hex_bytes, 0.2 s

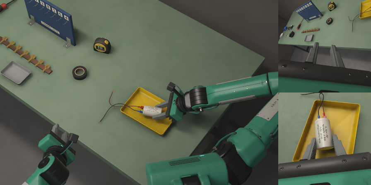R 84 1541 956, -71 69 14, 21 1 98, 39. L -243 1308 736, -5 46 89, 65 68 -32, 30. Camera 2427, 1 83 56, 100 -1 0

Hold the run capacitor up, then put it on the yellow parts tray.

79F807841800800800BC0801800801800800800BA8
